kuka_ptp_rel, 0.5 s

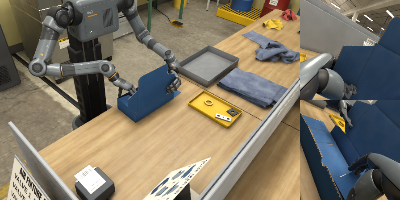R joints 9 46 -50 125 8 -57 35, 465 -92 896, 13 -1 -99, 84 53 11, 88, tips 18 -4 125, 28 99 125, 6 101 124, -17 100 121. L joints 5 26 -12 98 90 -35 1, 590 105 942, 12 -91 -39, -97 -3 -23, 0, tips 18 -41 123, 24 -56 124, 6 -52 125, -13 -49 122. Torso joints 734. Base. Camera 1296 -775 1804, -52 55 -65, 69 72 5

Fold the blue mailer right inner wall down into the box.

R: PTP_REL {A1 10.08, A2 3.09, A3 0.85, A4 0.57, A5 21.60, A6 -11.86, A7 -9.54}
R: GRIP(88.8)
R: SET_thumb({thumb_x -1.0, thumb_y -3.5, thumb_z -1.2})
R: SET_index({index_x -0.3, index_y 1.0, index_z -0.5})
R: SET_middle({middle_x 0.0, middle_y -1.4, middle_z 0.4})
L: PTP_REL {A1 -0.05, A2 0.02, A3 -0.06, A4 0.14, A5 -0.14, A6 0.07, A7 0.13}
